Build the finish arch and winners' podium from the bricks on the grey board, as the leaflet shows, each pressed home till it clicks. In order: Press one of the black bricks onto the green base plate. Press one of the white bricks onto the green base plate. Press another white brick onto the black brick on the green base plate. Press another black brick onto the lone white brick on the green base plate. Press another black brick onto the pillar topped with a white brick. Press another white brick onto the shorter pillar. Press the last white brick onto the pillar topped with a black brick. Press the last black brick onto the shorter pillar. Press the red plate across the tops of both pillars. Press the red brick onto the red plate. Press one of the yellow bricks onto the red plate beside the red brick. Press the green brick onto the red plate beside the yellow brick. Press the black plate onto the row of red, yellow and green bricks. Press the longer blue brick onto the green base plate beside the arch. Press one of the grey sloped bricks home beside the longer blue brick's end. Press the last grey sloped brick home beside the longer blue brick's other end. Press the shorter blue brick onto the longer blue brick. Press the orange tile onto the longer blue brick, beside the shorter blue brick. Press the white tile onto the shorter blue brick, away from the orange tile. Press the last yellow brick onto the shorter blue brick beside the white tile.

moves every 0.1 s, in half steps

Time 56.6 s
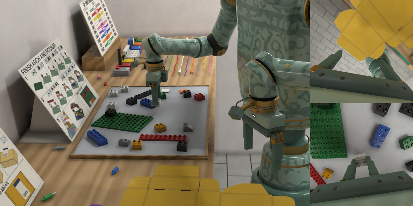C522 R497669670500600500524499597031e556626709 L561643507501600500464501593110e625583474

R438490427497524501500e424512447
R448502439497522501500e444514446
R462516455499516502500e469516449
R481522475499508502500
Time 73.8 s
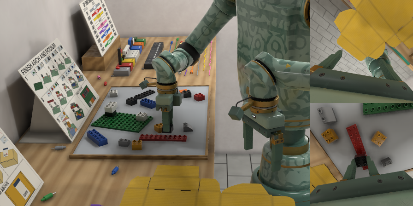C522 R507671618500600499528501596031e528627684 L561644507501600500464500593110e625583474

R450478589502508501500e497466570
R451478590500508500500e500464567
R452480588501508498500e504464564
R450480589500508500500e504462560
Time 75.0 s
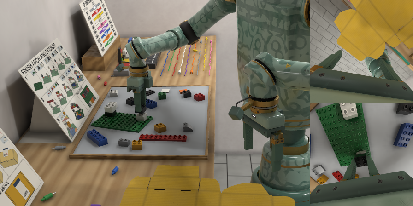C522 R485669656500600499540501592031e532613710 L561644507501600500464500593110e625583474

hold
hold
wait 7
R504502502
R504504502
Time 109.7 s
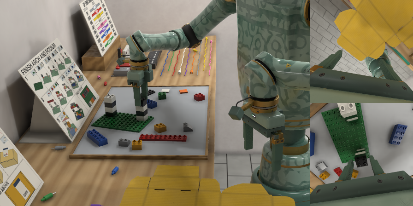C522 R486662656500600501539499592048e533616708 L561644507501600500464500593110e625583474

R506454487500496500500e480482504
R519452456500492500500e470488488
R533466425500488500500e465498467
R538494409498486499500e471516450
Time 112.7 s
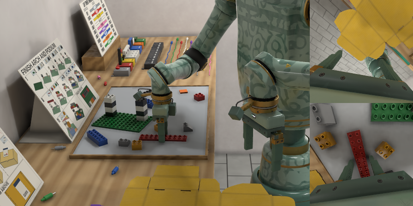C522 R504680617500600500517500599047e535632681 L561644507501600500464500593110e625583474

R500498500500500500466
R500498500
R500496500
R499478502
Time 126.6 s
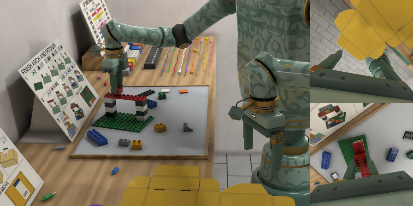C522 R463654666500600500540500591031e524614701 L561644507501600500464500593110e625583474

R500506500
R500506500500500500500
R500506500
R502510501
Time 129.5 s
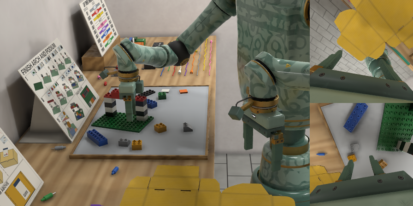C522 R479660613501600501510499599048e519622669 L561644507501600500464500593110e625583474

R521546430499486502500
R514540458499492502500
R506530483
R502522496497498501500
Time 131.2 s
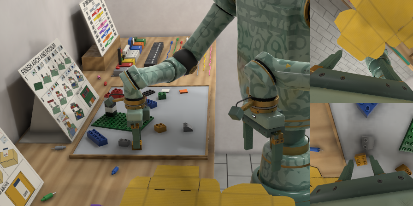C522 R482678603500600500503500600048e524627660 L561644507501600500464500593110e625583474

R500510500
hold
hold
R500500500500500500460
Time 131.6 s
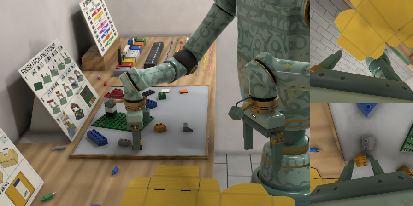C522 R482679603500600500503500600048e524627660 L561644507501600500464500593110e625583474

R500500500500500500460
R500500500500500500460
R500498500500500500490
R502494501500500500490
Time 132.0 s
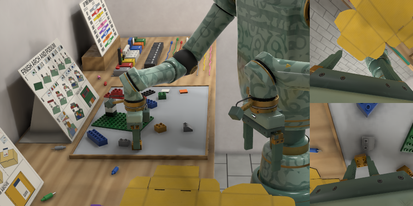C522 R482679603500600500503500600031e524627660 L561644507501600500464500593110e625583474

R501476503499502502490
R499454511500506500500
R496434531500510500500
R491424554500514500500
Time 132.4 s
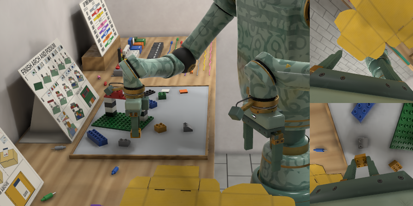C522 R481668607499600500508500600031e523626663 L561644507501600500464500593110e625583474

R490434575501516498500
R487450590501518498500
R485460598501518498500
R485466599501516498500e493462590
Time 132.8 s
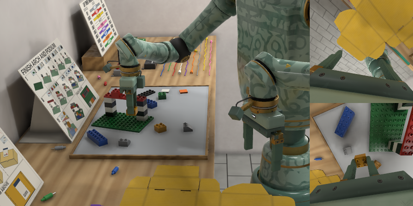C522 R478657627499600500521500598031e520622679 L561644507501600500464500593110e625583474

R485468599499516497500
R485468602501518498500
R486470600500518500500
R485474598500516500500e518470567
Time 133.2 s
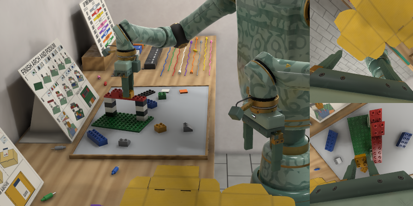C522 R474650648499600500534501594031e521613698 L561644507501600500464500593110e625583474

R486488591501514498500e524480552
R489502577501512498500e523490538
R493514546
R497522521502502501500
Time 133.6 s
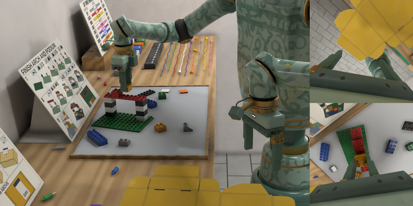C522 R472651662500600500540500592031e526611707 L561644507501600500464500593110e625583474

R499520506
R500512500
hold
hold
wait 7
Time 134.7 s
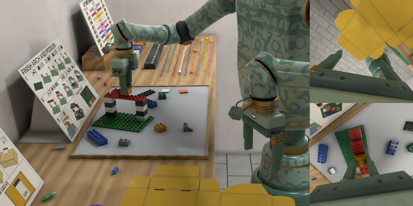C522 R472654662500600500540500592031e527612706 L561644507501600500464500593110e625583474

R497502501
R495504502501502498500
R495504502
R495504502
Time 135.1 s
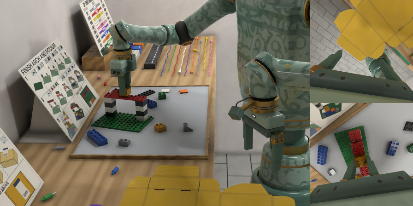C522 R471654662501600501541499591031e526612705 L561644507501600500464500593110e625583474

hold
R497504501
R499506502
R500506500
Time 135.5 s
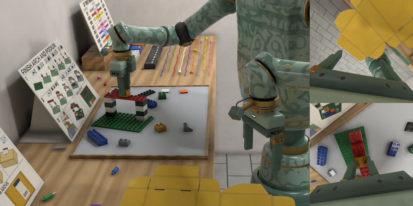C522 R470656662501600500541499591031e526613705 L561644507501600500464500593110e625583474

R502510501
R502514501
R502516501
R502516501501500498500
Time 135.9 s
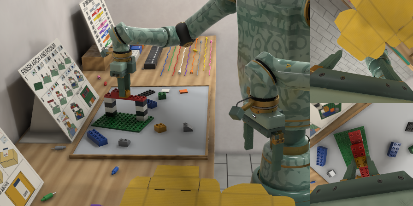C522 R470656662500600500541500591031e527614704 L561644507501600500464500593110e625583474

hold
hold
hold
R502508501
R502502501501500498517
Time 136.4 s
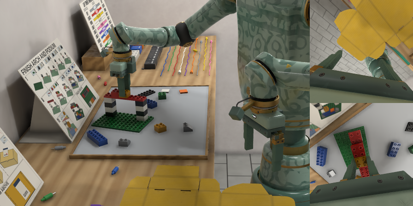C522 R470657662500600501541499591033e527614704 L561644507501600500464500593110e625583474

R502500501
hold
hold
R502496501
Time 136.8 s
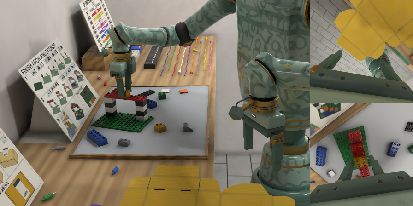C522 R471657662501600501541499591048e527613705 L561644507501600500464500593110e625583474

R503478504500498500500e497492505
R506458510500494500500e497480516
R524454532500488500500e513468542
R543464557500482500500e537464565
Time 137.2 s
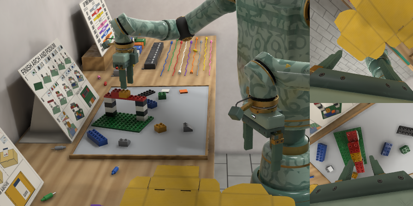C522 R474648667500600501535499594048e527609709 L561644507501600500464500593110e625583474

R553492573500480500500e560476568
R557518579500480500500e577490560
R558532582500480500500e586502547
R557536579501480498500e589512533
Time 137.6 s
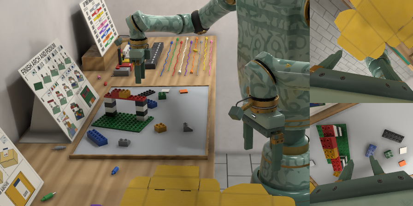C522 R486652684500600500520500598048e543607722 L561644507501600500464500593110e625583474

R559538580501480498500e591522518
R559540580501480498500e593530506
R557542579503480499500e591534496
R556546577503480499500e585534486
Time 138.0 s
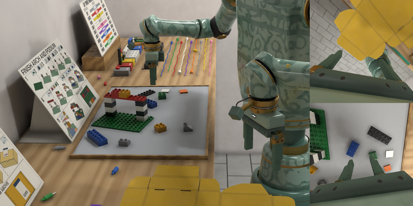C522 R497660701500600499504501600048e563613724 L561644507501600500464500593110e625583474

R549548564503484499500e571532479
R539548548503488499500e552526476
R523540529503492499500e530520479
R512530512503496499500e512516484
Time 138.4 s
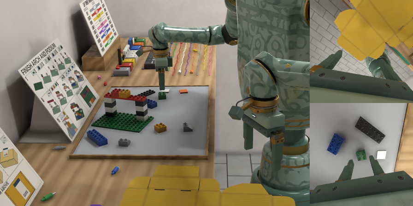C522 R504669710500600499496501600048e575619720 L561643507501600500464500593110e625583474

R505520504e505512489
R502512501
hold
hold
R500500500
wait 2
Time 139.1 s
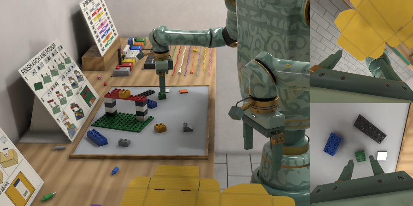C522 R504671710500600500496500600048e576621718 L561644507501600500464500593110e625583474

R498506499
R497514496
R499522497
R501524498
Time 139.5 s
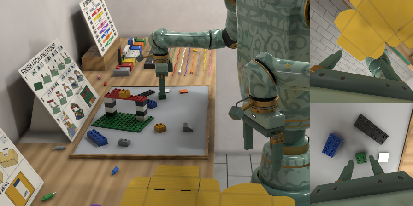C522 R504674709500600500496500600048e576622717 L561644507501600500464500593110e625583474

R500520500
R500512500
R500508500
hold
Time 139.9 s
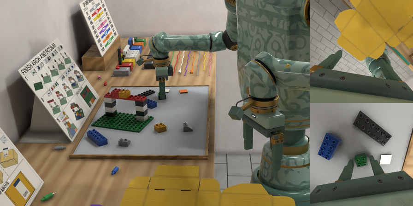C522 R504678709500600500496500600048e576623716 L561644507501600500464500593110e625583474

hold
R500500500500500500460
R502500501500500500460
R500498500500500500463
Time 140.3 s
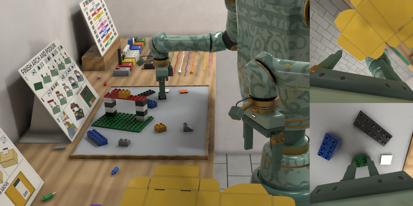C522 R504678709500600500496500600031e576623715 L561644507501600500464500593110e625583474

R500498500
R499496497
R494482486500504500500
R486466471500508500500e479496505
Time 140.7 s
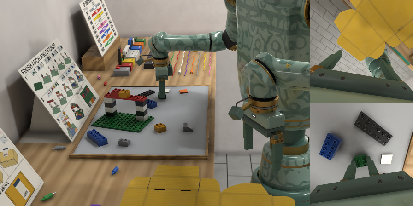C522 R504677709500600500496500600031e575623716 L561644507501600500464500593110e625583474

R473454447500514500500
R461448425498520499500
R457446416498522499500
R456446414497522501500
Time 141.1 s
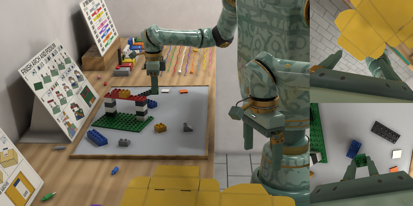C522 R496666693500600501510499599031e562619719 L561644507501600500464500593110e625583474

R457446412497522501500e415474501
R457446412497524501500e411474492
R457446412497524501500e408472484
R458450413496522500500e410476474
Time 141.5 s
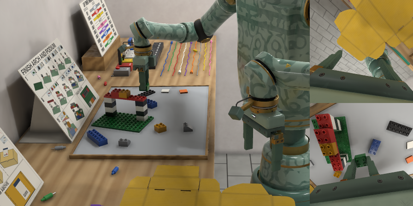C522 R487655674500600501528499596031e543613717 L561644507501600500464501593110e625583474

R460462418496520500500e421486461
R465480427497518501500e438498454
R476500453497512501500e467510464
R491516478e494518477
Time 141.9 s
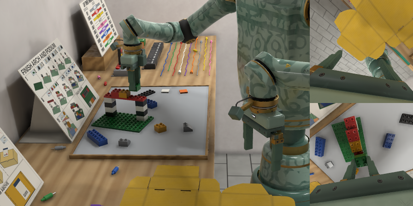C522 R480650660500600500540500592031e530612709 L561644507501600500464500593110e625583474

R499520493e504518487
R500514500e505510494
Re502504496
hold
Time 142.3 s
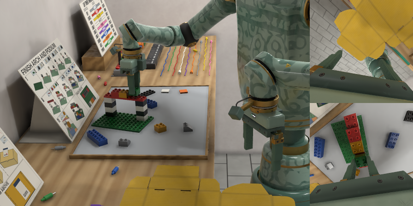C522 R480653659500600499540501591031e531615707 L561643507501600500464500593110e625583474

hold
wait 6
R497502501503500499500
R495504502
R493504501501500498500
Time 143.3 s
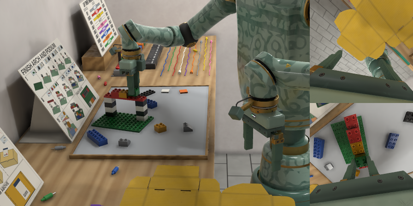C522 R479654659500600501540499591031e530615706 L561644507501600500464500593110e625583474

R496504500
R497504501
R497504501
R500504500
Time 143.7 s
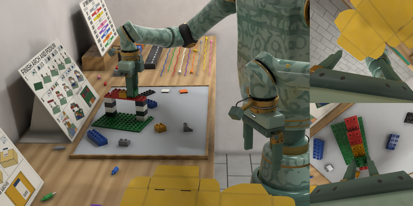C522 R478655659501600501540499591031e530615705 L561644507501600500464500593110e625583474

R500506500
R500510500
R502514501
R502516501501500498500
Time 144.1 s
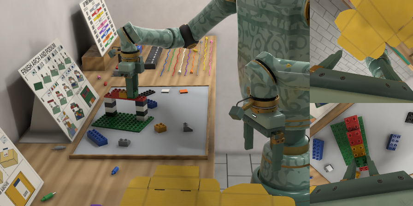C522 R478656659501600501540499591031e530616705 L562643507501600500464500593110e625583474

R500516500501500498500
hold
hold
hold
R502508501
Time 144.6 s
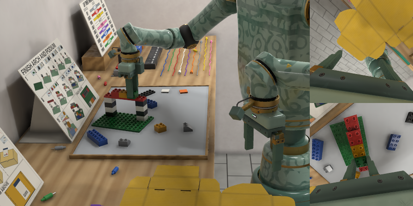C522 R478656659501600501541499591031e530616705 L562644507501600500464500593110e625583474

R502502501501500498517
R502500501
hold
hold
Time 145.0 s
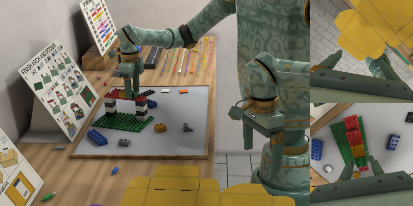C522 R478657659502600502541498591048e530616705 L561644507501600500464500593110e625583474

R500496500
R500476504500494500500e496490507
R503456513499486502500e493476519
R507454544499470502500e508470538
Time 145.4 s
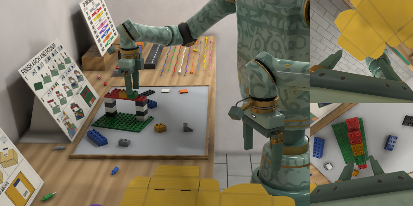C522 R478652660501600501536498593048e529613707 L561644507501600500464500593110e625583474

R512464575500456500500e529474550
R514492594501450498500e550494543
R515518601500448500500e564516529
R515532601502448501500e567532513
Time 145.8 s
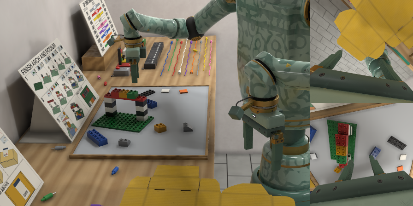C522 R480649679500600500500500600048e539612716 L561643507501600500464500593110e625583474

R518536600503448499500e563538500
R518538600503448499500e556540490
R517540602503450499500e549538482
R518540600503450499500e538536477
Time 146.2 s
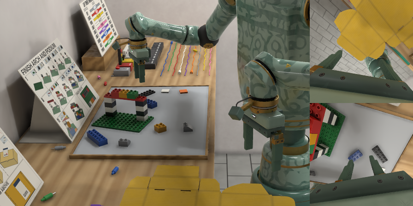C522 R483656700500600499462500592048e551620715 L561643507501600500464500593110e625583474

R519544596503450499500e530532475
R518548582503454499500e520528477
R513548564503462499500e512520479
R507542539503476499500e508514484
